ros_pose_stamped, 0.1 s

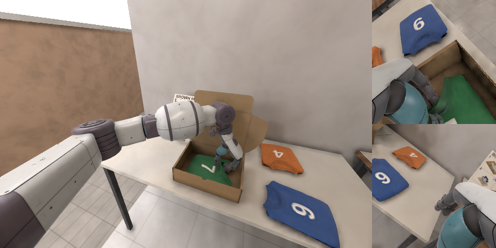R 443 -534 192, 0 0 -100, 100 0 0, 119, tips 21 -14 152, 30 130 154, 6 130 155. L 745 5 66, 4 34 -94, 9 94 34, 16, tips 21 -40 153, 30 -77 154, 6 -77 154. Base. Head 17 29. Camera 242 26 548, 84 25 -49, 29 -96 0
right_pose: {position: {x: 0.4430, y: -0.5337, z: 0.1915}, orientation: {x: 0.707, y: 0.707, z: 0.000, w: 0.000}}
right_gripper: {position: 0.1190}
right_thumb: {thumb_x: 0.0213, thumb_y: -0.0135, thumb_z: 0.1519}
right_index: {index_x: 0.0300, index_y: 0.1296, index_z: 0.1536}
right_middle: {middle_x: 0.0057, middle_y: 0.1303, middle_z: 0.1545}
left_pose: {position: {x: 0.7451, y: 0.0052, z: 0.0656}, orientation: {x: 0.050, y: 0.984, z: 0.172, w: 0.011}}
left_gripper: {position: 0.0165}
left_thumb: {thumb_x: 0.0210, thumb_y: -0.0401, thumb_z: 0.1529}
left_index: {index_x: 0.0297, index_y: -0.0769, index_z: 0.1543}
left_middle: {middle_x: 0.0061, middle_y: -0.0771, middle_z: 0.1543}
base: {forward: 0.0000, left: 0.0000, turn_left: 0.000}
head: {pan: 0.291, tilt: 0.510}

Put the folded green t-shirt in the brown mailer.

right_pose: {position: {x: 0.4429, y: -0.5336, z: 0.1916}, orientation: {x: 0.707, y: 0.707, z: 0.000, w: 0.000}}
left_pose: {position: {x: 0.7448, y: 0.0052, z: 0.0661}, orientation: {x: 0.050, y: 0.984, z: 0.171, w: 0.012}}
left_gripper: {position: 0.0175}
left_thumb: {thumb_x: 0.0211, thumb_y: -0.0399, thumb_z: 0.1527}
left_index: {index_x: 0.0298, index_y: -0.0773, index_z: 0.1540}
left_middle: {middle_x: 0.0062, middle_y: -0.0777, middle_z: 0.1541}
base: {forward: 0.0001, left: 0.0001, turn_left: 0.000}
